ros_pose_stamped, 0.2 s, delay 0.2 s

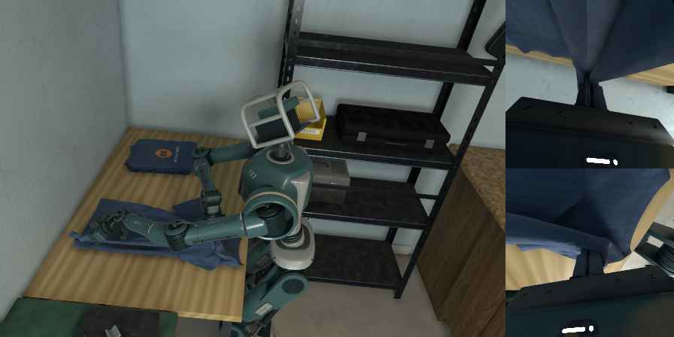R 240 72 859, -11 19 -98, -92 -38 3, 3. L 753 94 848, 82 1 -57, -1 100 0, 3. Base. Camera 140 1253 2025, -1 -83 -55, -99 -5 9
right_pose: {position: {x: 0.2395, y: 0.0721, z: 0.8594}, orientation: {x: -0.825, y: 0.554, z: 0.099, w: 0.048}}
right_gripper: {position: 0.0033}
left_pose: {position: {x: 0.7526, y: 0.0944, z: 0.8481}, orientation: {x: -0.002, y: 0.887, z: 0.002, w: 0.461}}
left_gripper: {position: 0.0032}
base: {forward: 0.0000, left: 0.0000, turn_left: 0.000}

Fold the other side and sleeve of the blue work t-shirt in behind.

right_pose: {position: {x: 0.2426, y: 0.0868, z: 0.8916}, orientation: {x: -0.836, y: 0.531, z: 0.115, w: 0.073}}
right_gripper: {position: 0.0013}
left_pose: {position: {x: 0.7505, y: 0.1055, z: 0.8701}, orientation: {x: -0.002, y: 0.886, z: 0.003, w: 0.463}}
left_gripper: {position: 0.0031}
base: {forward: 0.0002, left: 0.0000, turn_left: 0.000}
